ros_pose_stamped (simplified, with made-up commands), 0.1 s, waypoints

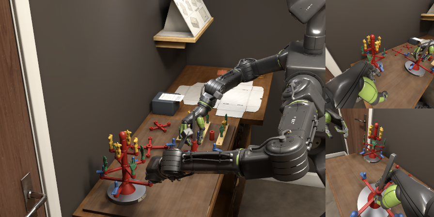R 413 20 110, -18 37 -91, 88 47 1, 20, tips 14 29 124, 24 64 126, 7 66 126, -10 43 56, -22 42 51. L 415 349 170, -19 -58 -79, -95 31 0, 30, tips 15 -16 124, 15 -78 125, 7 -43 74, -10 -40 66, -22 -39 60. Base. Camera 82 1457 926, 27 -87 -42, -96 -29 -3
right_pose: {position: {x: 0.4131, y: 0.0198, z: 0.1102}, orientation: {x: -0.502, y: -0.839, z: -0.113, w: 0.177}}
right_gripper: {position: 0.0203}
right_thumb: {thumb_x: 0.0144, thumb_y: 0.0293, thumb_z: 0.1243}
right_index: {index_x: 0.0244, index_y: 0.0635, index_z: 0.1261}
right_middle: {middle_x: 0.0066, middle_y: 0.0657, middle_z: 0.1259}
right_ring: {ring_x: -0.0098, ring_y: 0.0426, ring_z: 0.0560}
right_little: {little_x: -0.0218, little_y: 0.0416, little_z: 0.0511}
left_pose: {position: {x: 0.4151, y: 0.3488, z: 0.1698}, orientation: {x: 0.556, y: -0.767, z: 0.189, w: 0.260}}
left_gripper: {position: 0.0297}
left_thumb: {thumb_x: 0.0146, thumb_y: -0.0159, thumb_z: 0.1239}
left_index: {index_x: 0.0149, index_y: -0.0779, index_z: 0.1251}
left_middle: {middle_x: 0.0066, middle_y: -0.0433, middle_z: 0.0738}
left_ring: {ring_x: -0.0099, ring_y: -0.0404, ring_z: 0.0656}
left_little: {little_x: -0.0216, little_y: -0.0388, little_z: 0.0595}
base: {forward: 0.0000, left: 0.0000, turn_left: 0.000}

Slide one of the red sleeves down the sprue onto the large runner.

right_pose: {position: {x: 0.4161, y: 0.0003, z: 0.1351}, orientation: {x: -0.498, y: -0.840, z: -0.111, w: 0.183}}
right_gripper: {position: 0.0351}
right_thumb: {thumb_x: 0.0143, thumb_y: 0.0220, thumb_z: 0.1243}
right_index: {index_x: 0.0244, index_y: 0.0726, index_z: 0.1250}
right_middle: {middle_x: 0.0066, middle_y: 0.0728, middle_z: 0.1249}
right_ring: {ring_x: -0.0098, ring_y: 0.0411, ring_z: 0.0618}
right_little: {little_x: -0.0213, little_y: 0.0400, little_z: 0.0558}
left_pose: {position: {x: 0.4169, y: 0.3286, z: 0.1808}, orientation: {x: 0.552, y: -0.770, z: 0.187, w: 0.260}}
left_gripper: {position: 0.0295}
left_thumb: {thumb_x: 0.0147, thumb_y: -0.0156, thumb_z: 0.1239}
left_index: {index_x: 0.0149, index_y: -0.0780, index_z: 0.1250}
left_middle: {middle_x: 0.0066, middle_y: -0.0434, middle_z: 0.0733}
left_ring: {ring_x: -0.0100, ring_y: -0.0406, ring_z: 0.0653}
left_little: {little_x: -0.0210, little_y: -0.0388, little_z: 0.0587}
base: {forward: 0.0001, left: 0.0001, turn_left: 0.000}
